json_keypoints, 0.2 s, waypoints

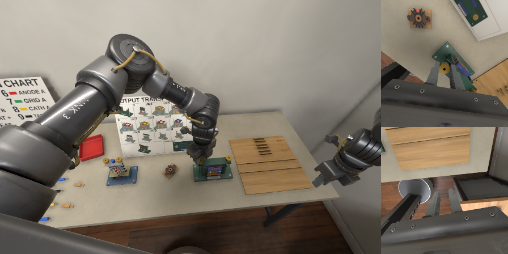R 451 -369 192, 0 0 -100, 41 -91 0, 22. L 497 51 122, 1 2 -100, 78 -63 0, 24. Base. Camera 127 16 740, 65 13 -74, 20 -98 0
{"right": {"points": [450.8, -369.2, 311.9, 441.9, -350.1, 191.9, 459.3, -388.4, 191.9]}, "left": {"points": [495.1, 48.2, 242.1, 514.0, 36.6, 122.1, 479.6, 64.6, 122.2]}, "base": [0.0, 0.0, 0.000]}

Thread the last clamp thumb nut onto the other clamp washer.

{"right": {"points": [450.9, -368.5, 310.8, 442.5, -349.7, 190.8, 459.8, -387.9, 190.9]}, "left": {"points": [494.6, 48.9, 241.0, 503.1, 36.4, 121.0, 491.4, 63.9, 121.1]}}
